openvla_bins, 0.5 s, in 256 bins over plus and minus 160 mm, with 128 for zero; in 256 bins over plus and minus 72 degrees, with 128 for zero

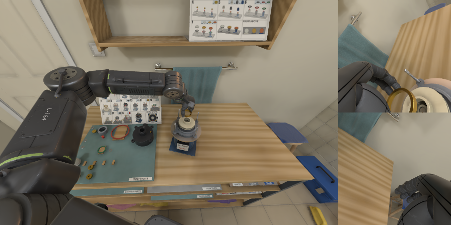R 478 72 262, 0 74 67, 31 -64 71, 81, tips 13 -10 103, 18 89 104, 3 90 105, -11 90 102, -24 88 86. L 85 -2 539, 0 74 67, -67 50 -55, 44, tips 13 -10 105, 20 -66 106, 5 -67 105, -9 -36 47, -18 -35 43. Base. Head 18 42. Camera 612, 0 -74 -67

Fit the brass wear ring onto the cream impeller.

128 128 128 128 128 128 255 128 128 128 128 128 128 128 128 128 128 128 128 128 128 128 129 129 128 128 128 128 93 128 128 128 128 128 128 128 128 128 128 128 128 128 128 128 128 128 128 128 128
